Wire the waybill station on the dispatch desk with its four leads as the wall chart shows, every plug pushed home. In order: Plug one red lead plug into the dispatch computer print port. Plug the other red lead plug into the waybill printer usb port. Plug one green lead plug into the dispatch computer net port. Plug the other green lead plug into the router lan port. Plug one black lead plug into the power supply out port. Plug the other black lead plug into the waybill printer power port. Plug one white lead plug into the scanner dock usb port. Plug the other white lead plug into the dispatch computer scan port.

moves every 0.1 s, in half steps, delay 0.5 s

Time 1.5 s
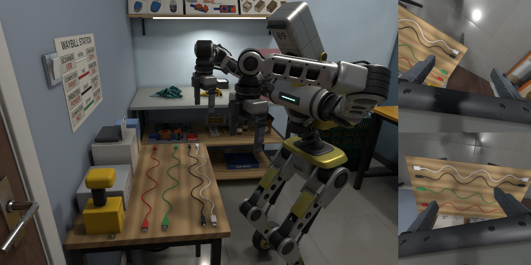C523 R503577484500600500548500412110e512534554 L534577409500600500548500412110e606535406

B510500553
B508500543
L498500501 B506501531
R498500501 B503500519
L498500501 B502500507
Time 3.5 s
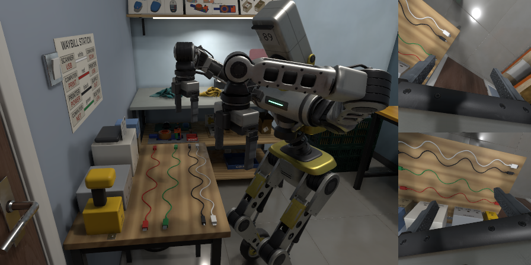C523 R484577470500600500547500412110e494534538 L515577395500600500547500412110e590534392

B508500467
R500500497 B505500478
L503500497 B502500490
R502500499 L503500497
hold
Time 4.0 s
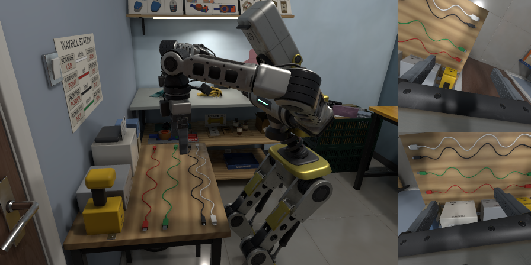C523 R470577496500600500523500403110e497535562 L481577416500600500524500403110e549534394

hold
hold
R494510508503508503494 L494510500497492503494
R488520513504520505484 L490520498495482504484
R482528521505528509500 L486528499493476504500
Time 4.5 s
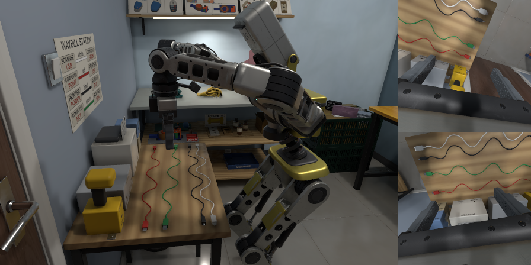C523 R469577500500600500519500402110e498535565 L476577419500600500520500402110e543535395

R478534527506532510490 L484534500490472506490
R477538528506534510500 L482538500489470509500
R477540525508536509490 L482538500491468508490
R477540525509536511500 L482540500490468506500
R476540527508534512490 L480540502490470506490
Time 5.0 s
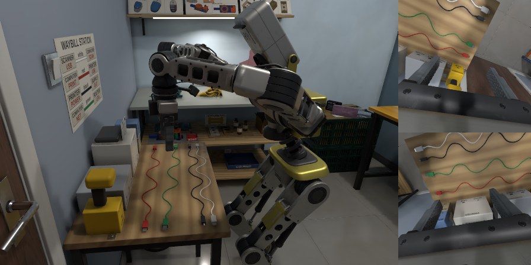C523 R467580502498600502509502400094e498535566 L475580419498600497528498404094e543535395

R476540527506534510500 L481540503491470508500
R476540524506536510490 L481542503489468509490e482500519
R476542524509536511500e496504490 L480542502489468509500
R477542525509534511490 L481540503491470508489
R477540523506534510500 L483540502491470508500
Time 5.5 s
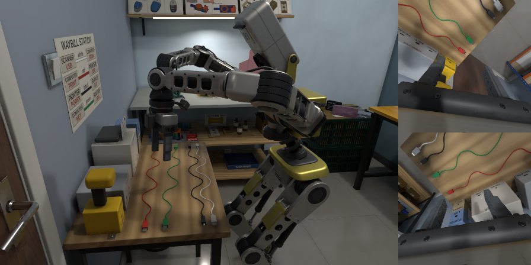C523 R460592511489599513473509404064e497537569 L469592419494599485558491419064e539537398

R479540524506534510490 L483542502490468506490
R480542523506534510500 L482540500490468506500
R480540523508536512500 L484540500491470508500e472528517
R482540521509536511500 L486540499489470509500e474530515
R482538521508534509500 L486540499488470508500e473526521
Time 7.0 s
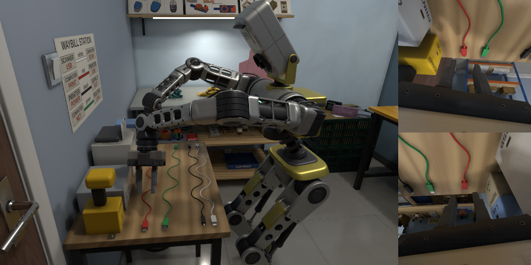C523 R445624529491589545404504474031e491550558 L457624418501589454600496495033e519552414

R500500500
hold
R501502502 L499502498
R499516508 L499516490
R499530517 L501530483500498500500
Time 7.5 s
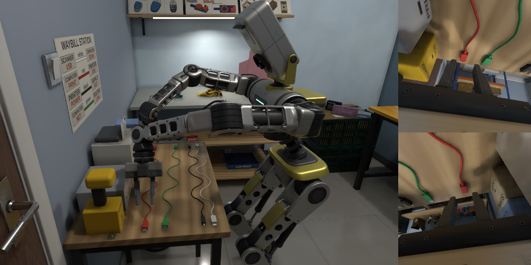C523 R443631533495587550401501489031e489557557 L456632416506587450600499510033e516560416

R500538521 L501536477
R500536521498500501500e497524521 L500536476
R499532520e497532524 L503534479
R499530517 L501530483
R499524514 L501524486
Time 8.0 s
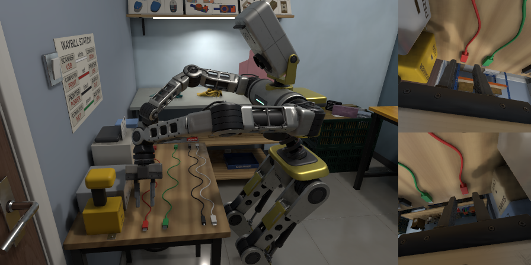C523 R443635535495587550401501489031e489559558 L456635414505586450599500510033e516562416

R499516508 L501516492
R500508506 L502508496
hold
hold
R500500500500500500469 L500500500500500500467
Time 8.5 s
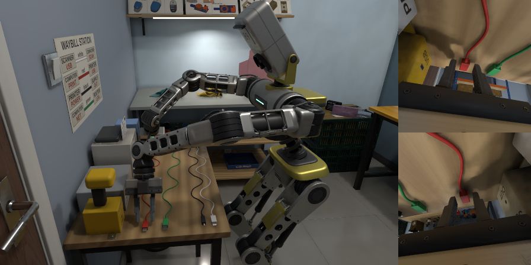C523 R443643540495587549401500489031e488564562 L457643409506586450599500511033e516566415

hold
hold
hold
hold
hold
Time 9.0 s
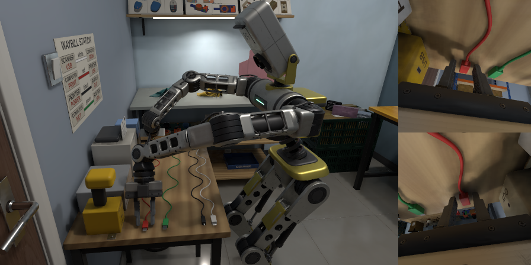C523 R443644541495587549401500489031e488566563 L457644408505587450599500510031e516567414

R500486497500498500500 L500486503500502500500
R502472496500492500500 L501472504500508500500
R505464493500480500500 L504464507500520500500
R505464488500470500500 L505464512500530500500
R508466482500466500500 L503466516500534500500
R508470479500464500500 L503470519502536499500
R507472475500464500500 L504472523502536499500
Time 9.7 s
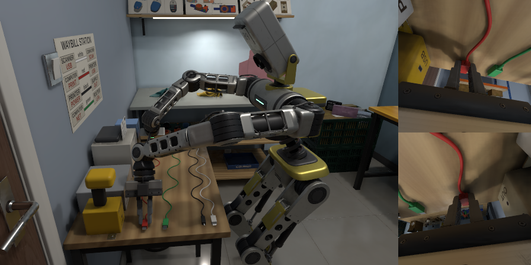C523 R443642540494587549401500488016e488565563 L457642408505587450600500509016e517567414

R509474471500466500500 L504476529500534500500
R509480468500466500500 L502480530500534500500
R508484466500464500500 L501482531500536500500
R508488464500464500500 L499486533500536500500
R505490463500464500500 L498490534500536500500
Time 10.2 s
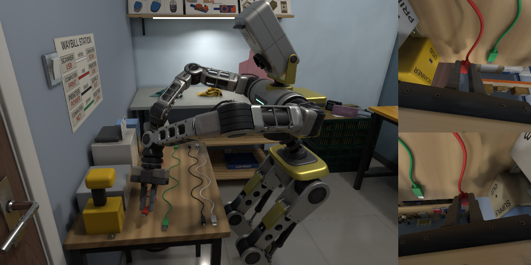C523 R445633536479587545409500459016e490557567 L458633412490587451598500479016e521558408

R505496463500464500500 L498496534502534499500
R504500462500466500500 L497500532500534500500
R501502465500466500500 L494502532500536500500
R499506466500464500500 L492506531501536502500
R496510469500464500500e502494499 L491510526501536502500
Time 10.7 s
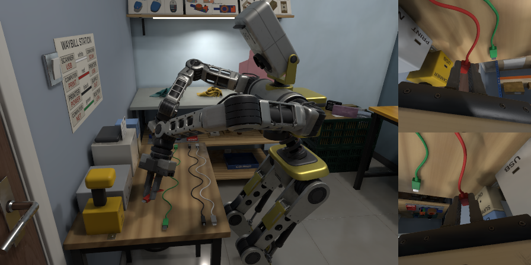C523 R447628527465587536428500431016e491552568 L458628421474587457585500447016e525552404

R496512471500464500500e500500500 L491512524500536500500
R493512474500464500500e500506506 L489514521500536500500
R491516478499464498500 L486516518500534500500
R488518481500464500500 L485518513500534500500
R487518485498466501500 L482518510500536500500e502510493
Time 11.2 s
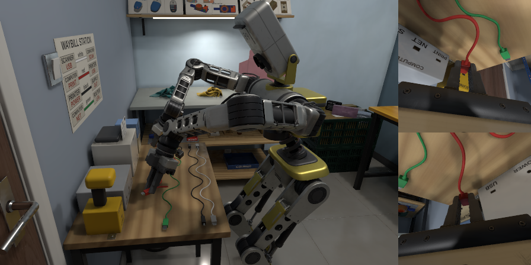C523 R447629517455587522455500411016e491552568 L457629430461587469563500422016e527551402

R485516489498466501500 L483516507500536500500e505508490
R482514492500466500500 L483514505500534500500e503512492
R479514494500476500500 L479514500503524500500e499510498
R479512497500488500500 L477512499501512502500e492508507
R486506499500494500500 L487506501500504500500e494506505
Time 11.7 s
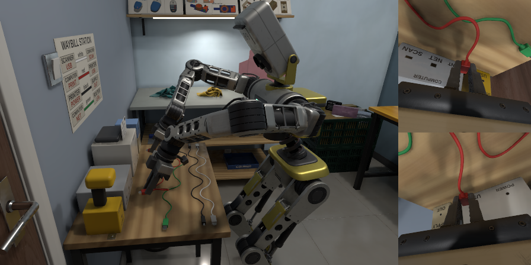C523 R444634510450587504492500400016e491554570 L453634435452587485529500404016e528554400

Le498502501
L500500500500500500500
hold
L499500498
R496500501 L498500494
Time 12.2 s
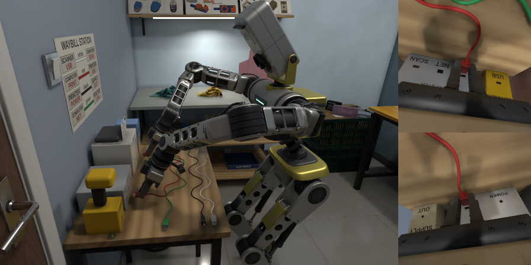C523 R439637509450587494511500401016e491556571 L448637435450587495511500401016e527557400

R491500502 L492500491
R489502502 L486502491
R487502501 L485502495
R485500498 L483500496
R483500496 L482498497
R482500497 L482500497
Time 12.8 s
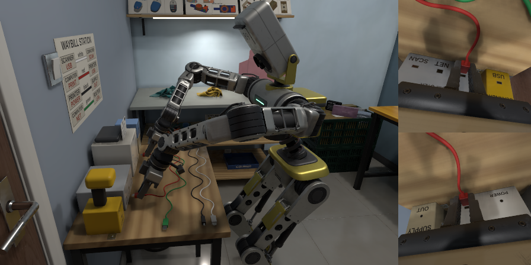C523 R439637509450586494511500401016e491556571 L447637434450587495511500401016e527557400

R480500499 L482500500
R477500499500502500500 L477500499
R473500497 L473500497
R476500497
R486500499
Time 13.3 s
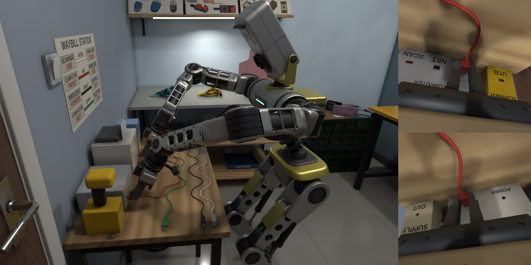C523 R435637509450587494511500401016e491557570 L443637433451587495511500401016e526558401

R494500500 L494500500
R504500502 L503500500
R506500500 L506500500
hold
hold
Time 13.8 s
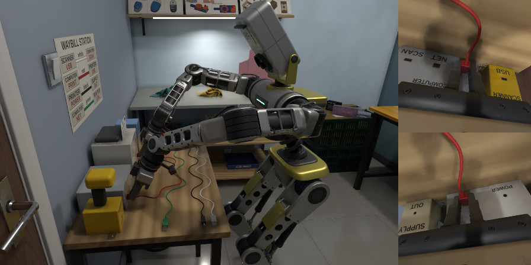C523 R433637509452587495510500401016e490559568 L441637433452588495511500401016e524560403

R504500502500500500516 L503500500499500498516
hold
R503498500
hold
R502498499 L502498499
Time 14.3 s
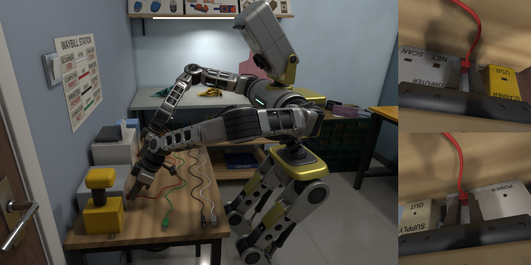C523 R433637509450587495510500401016e490558569 L441637433450586495511500401016e525559402

R508488501500506500500 L508488501500494500500
R517478504500514500500 L516478500500488500500
R524474509500524500500 L523474499500480500500
R529476512500532500500 L527476497500472500500
R533478513500536500500 L529480496500468500500
R534482515502536499500 L530482495500466500500
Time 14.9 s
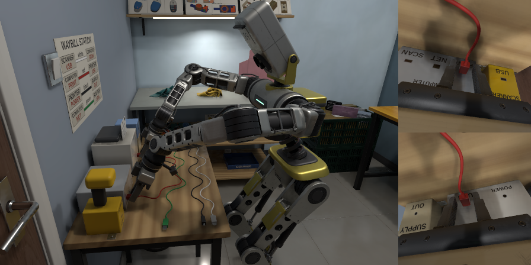C523 R434637509450587495510500400032e490557570 L442637433451587494511500401032e525558402

R534486518502536499500e504480489 L532484494500468500500
R537488521500536500500 L533488492500468500500
R537490524500536500500 L533490489500468500500
R537492524500536500500 L532492491499468498500
R537494524500536500500 L532494488499468498500
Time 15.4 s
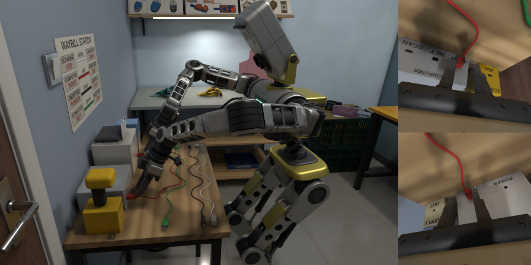C523 R441630512451587508483500401032e491552568 L449631432453587483535500406032e527552402

R535496525502536499500 L530496489500468500500
R534498523502536499500 L529496488500466500500e500488506
R531498523500536500500 L528498486500468500500e498490507
R531500526500536500500 L526500485500468500500
R528500526500536500500 L524502485500468500500
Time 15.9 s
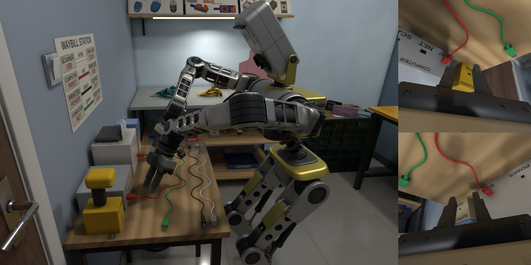C523 R451627517455587523454500411032e492549567 L457628430460587470559500419032e527550402

R525502526500534500500 L521502487500468500500
R524504524502534499500 L519502486502468499500
R521504524502536499500 L517502485502468499500
R518504521500536500500 L517506485499468498500
R516506521500536500500 L512508487499468498500
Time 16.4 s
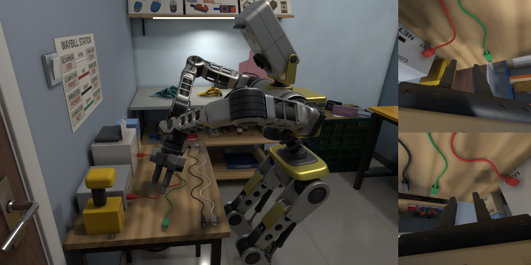C523 R461627524467587538424500435032e492549568 L466627426472586458583500444032e527548403

R512508519500536500500 L511508485500468500500
R510510518500536500500 L508508485500468500500
R509512516500534500500e498506501 L505510488500468500500
R505514514500528500500 L504514489500474500500
R502512511500520500500 L502514490500482500500
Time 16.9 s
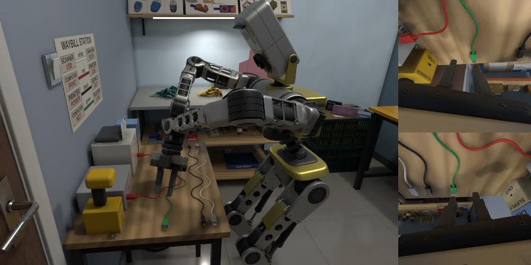C523 R466627530480586546408500461032e492550569 L470628422485587453595500469032e526549404

R501508507500512500500 L502508493
L502502499500498500500
hold
hold
R499516508500496500500 L499516490
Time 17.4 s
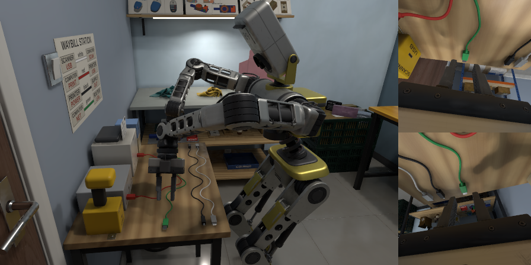C523 R469630535496587550400500492032e492552569 L472630419499587450600500498032e524552406

R500530518500492500500 L498530480e501530486
R501538523499492498500 L499538477500498500500
R500536521500492500500 L500538479
R499534520 L501534480
R499530517500498500500 L500530482
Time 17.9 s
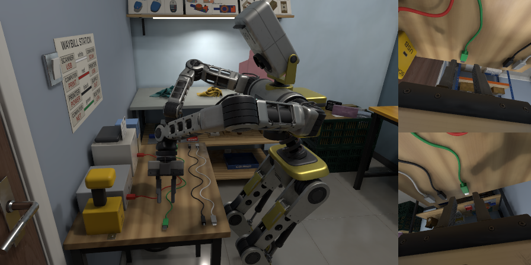C523 R469632536498587550400500497032e491553570 L472632418501587450600500502032e524553406

R501524513 L499522487
R499516508 L501514492
Re500512506 L500508494
hold
hold
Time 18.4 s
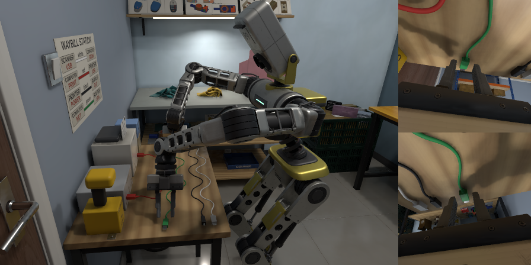C523 R469642542496587550400500491032e491558574 L472642411502587450600500503032e524560403

R500500503500500500468 L501498502498500501468
hold
R500500500 L498500501500500500500
hold
L500500500
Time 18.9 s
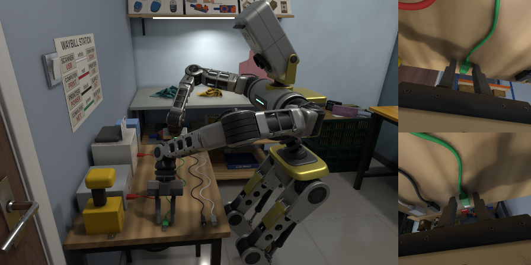C523 R469644543496587550400500491032e491560575 L472644410502587450600500503032e524562402

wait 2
R500486500500498500500 L498486501500502500500
R500470500500492500500 L498474504500508500500
R497460500500480500500 L499466511500518500500
R496460498500470500500 L498466515500528500500
R493458498500466500500 L496466522500534500500
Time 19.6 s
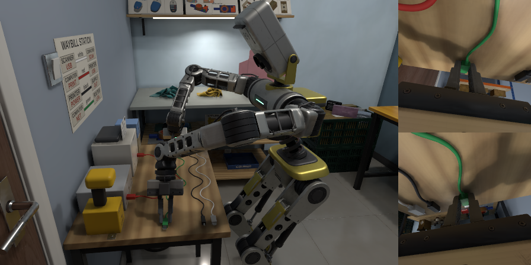C523 R469644543496587550400500491016e491560575 L472644410501587450600500503016e524562403

R490458498500464500500 L493468528500534500500
R487460498500464500500 L489472533499532498500
R485462498500464500500 L486476536499534498500
R483466496500464500500 L483480541500534500500
R480468496500464500500 L484484546503534500500
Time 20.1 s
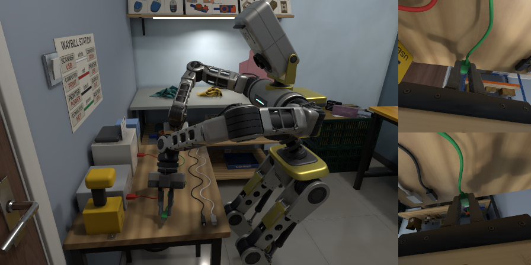C523 R468637543489587549403500477016e493555578 L472638412495587450599500490016e526557401

R476470497500464500500 L481488546500534500500
R473472497500464500500 L480490547500534500500
R472476495500464500500e515486517 L478494548500534500500
R471478494500464500500 L477498547500534500500
R471482494500464500500 L477504544500534500500
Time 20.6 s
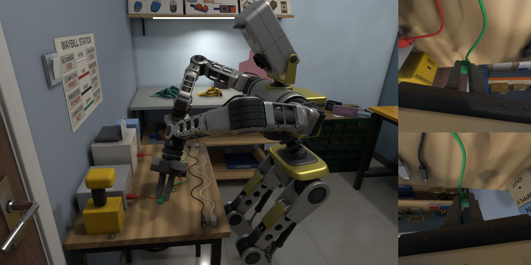C523 R464625542471587541418500442016e498548584 L468630423478587455589500455016e527552402

R469486495500466500500 L476506540501534502500
R469490495500464500500 L476510537501534502500
R469492495500464500500 L477512534500532500500
R468494497498464501500 L477514531500532500500e492504509
R470496497498464501500 L478516527500534500500
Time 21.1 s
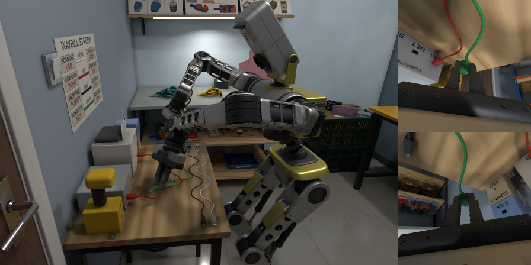C523 R457618541459587528443500418016e502545590 L462628436465586464570499429016e524551406

R473500497500464500500 L479516521500534500500
R472502495501464502500 L479518516502534499500
R473504497500464500500 L480518510502534499500
R476504497500466500500 L480514504501532502500
R476504497500476500500 L480514502501522502500
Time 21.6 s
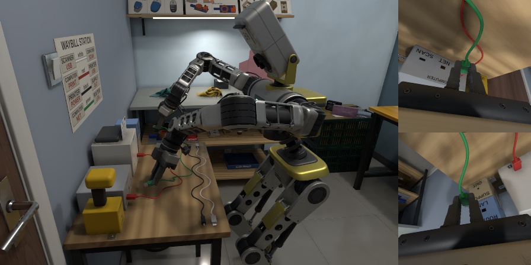C523 R449616540452587514471500404016e504547595 L457631445456586476547500412016e523553407

R476504497500486500500 L480512499500512500500
R485504498 L486506499
hold
hold
hold
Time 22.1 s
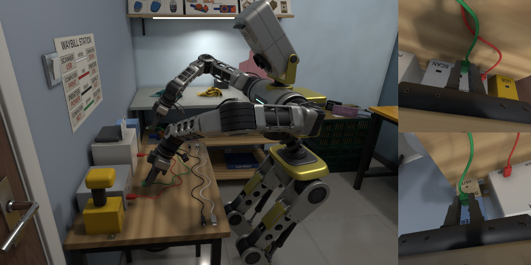C523 R441616539450587497507500400016e506550599 L450636449451587493514500401016e522557406

hold
R494500502 L493500495
R487500503 L488500492
R483500502 L483502493
R483500499 L482500495
R482500497e494492487 L480500496
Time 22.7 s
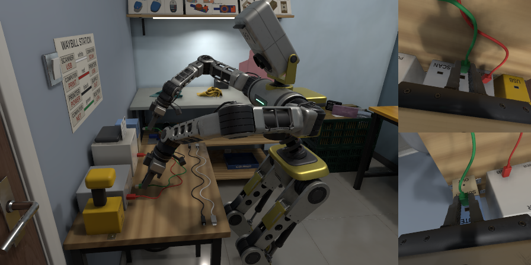C523 R438617539450587495511500401016e505551599 L448637449450587494511500401016e522558406

R479500497e492494485 L479500497
R477500499 L479500497
R477500499 L477498499
R475500498 L473500497
R473500497 L473500497500502503500
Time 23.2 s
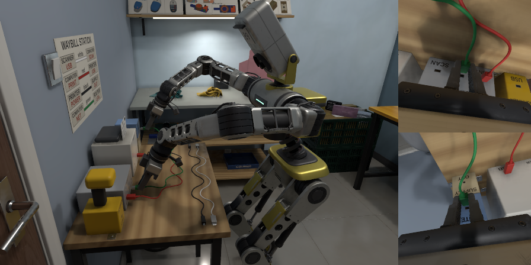C523 R434617539450587495510500401016e504551597 L444637447451587494511500401016e521560408

R473502497 L473500497
R483500499 L485500498
R492500499 L492500499
R502500499 L502500499
R503500500 L503500500
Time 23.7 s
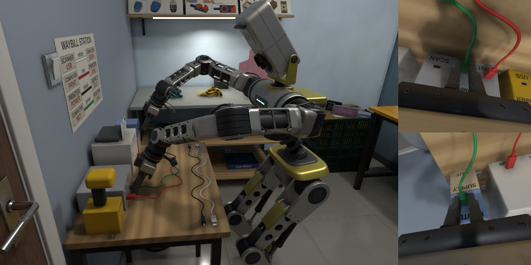C523 R430617539452587495510500401016e502551593 L440637447452587494511500401016e519561410

hold
hold
hold
hold
R503500500 L503498500
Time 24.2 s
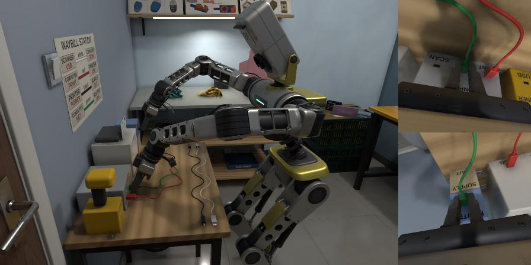C523 R430617539451587495510500401016e502551594 L440637447451587495510500401016e520561409

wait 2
R506498500500500500516 L504498499500500500516
hold
R503498500
L500500500
R506494500500502500500 L506496500500496500500
R517478501500508500500 L516484500500488500500
R530466503500518500500 L527474497500480500500
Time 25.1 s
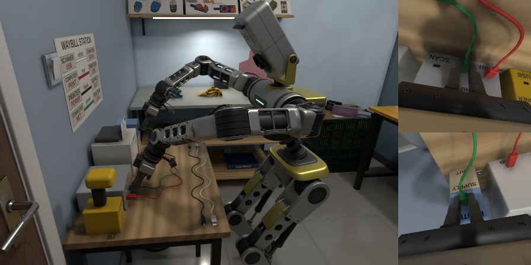C523 R430617538450586495511500401023e503551595 L440637447450587495510500401020e520561409

R542466503500528500500 L537472494500470500500e507468499
R551470500500536500500 L547476490500464500500e508464501
R557474501502538499500 L556478488500462500500e510470496
R558482499502538499500 L559484483499462498500
R562488498500538500500 L562486480500462500500
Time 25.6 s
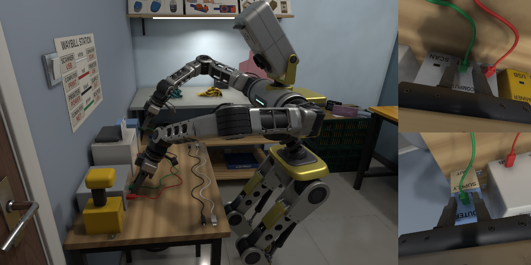C523 R432615539450586496508500400032e504550595 L442635447450587493514500401032e520559408

R565496499499538498500 L567490479502462499500
R565500496500538500500e497478479 L568492477502462499500
R564508494500538500500e495480473 L568494477499462498500
R561512494502538499500e491486471 L565496474499462498500
R560518495500538497497e486492469 L565498474500462500497
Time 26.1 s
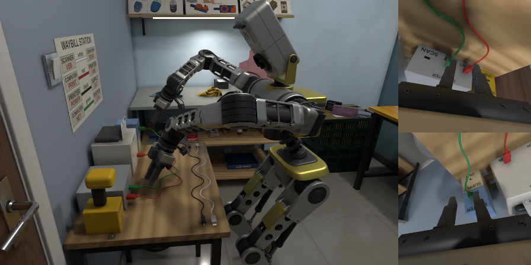C523 R446607539451586512476500403032e506543594 L455629444455586477545500411032e523551407

R558522494499538498497e485494468 L564498473500462500497
R556526494500538500500 L560500474499462498500
R550528493500538500500 L556502472500462497500
R544532493500538500497 L553504472500462500497
R539534495500538500500 L548504473500462500500
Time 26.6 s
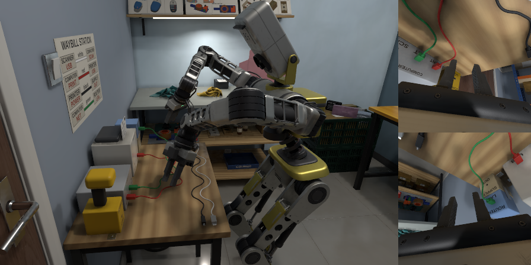C523 R466608538460587530440500420031e504538587 L476627436467587462576500435032e528547402

R533538498499538498497 L540506476499464498500
R528538499499538498500 L534508478499464498500e505498496
R524540503500536500500 L530510479500462500496e506502492
R518540508500536500500 L525510480500462500500e503508492
R511538509500532500500 L517512483500466500500
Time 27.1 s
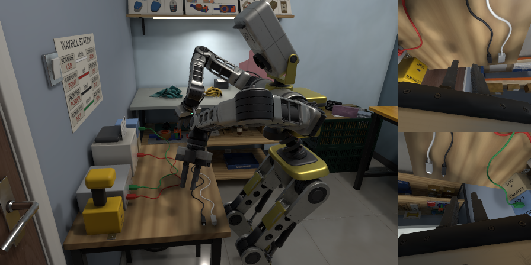C523 R480616536473586542415500447026e499540578 L491627429483587453594500467026e532547398

R505536512500524500500 L509514486500474500500
R501526510500514500500 L505512490500484500500
hold
L502500499500498500500
R500500500
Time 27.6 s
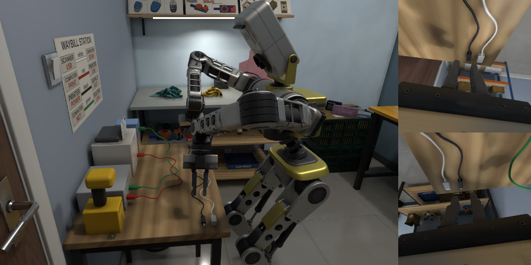C523 R486626537488587548403500476023e495545574 L499629423499587450600500499022e533548396

L500500500
hold
hold
R498500501 L498500501
hold
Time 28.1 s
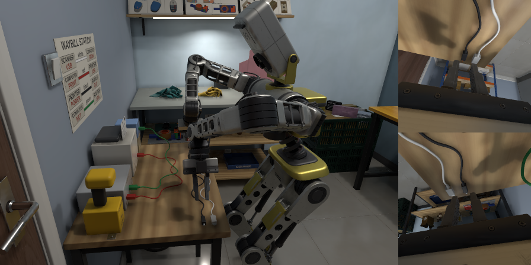C523 R486631538494587550401500488023e494548574 L501631421506587450599500513022e533550396

hold
R499500498
hold
R500502500 L499504498
R501516510 L501516492
R500530518 L503530482e505528485
R499536523 L501536477e508538479
R497538521e497536521 L503538476e507532483
R499534520e497536521 L504534480e505524488
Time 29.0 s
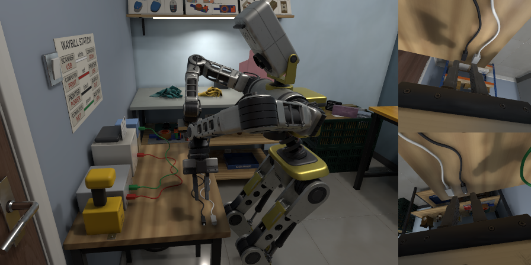C523 R486631538494587550401500488023e494548574 L501631421506587450599500512022e533550396

R499530517 L502530485e507528486
R498522513 L501524486e505526490
R498516510e501520513 L501516489e506520492
R500508506
L500502500
